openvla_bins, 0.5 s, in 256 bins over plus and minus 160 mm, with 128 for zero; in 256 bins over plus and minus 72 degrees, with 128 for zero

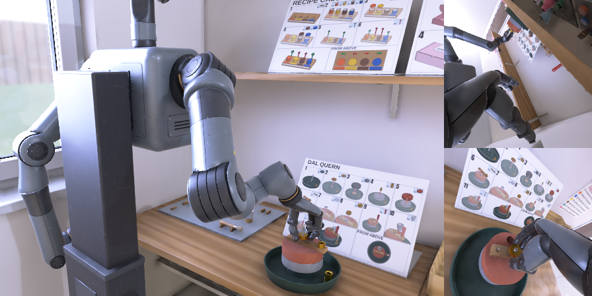R 238 254 1053, 0 97 23, 93 -9 36, 29, tips 16 24 124, 26 70 125, 6 70 124, -13 40 67. L -373 220 1260, 33 -52 79, -89 12 45, 96, tips 17 13 122, 29 -106 123, 6 -107 125, -18 -107 121. Base. Camera 614, 0 -97 -23

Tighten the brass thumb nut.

125 127 133 129 63 113 78 128 128 128 128 128 128 128 128 128 128 128 128 128 128 128 128 128 128 255 128 128 128 128 128 128 128 128 128 128 128 128 128 128 128
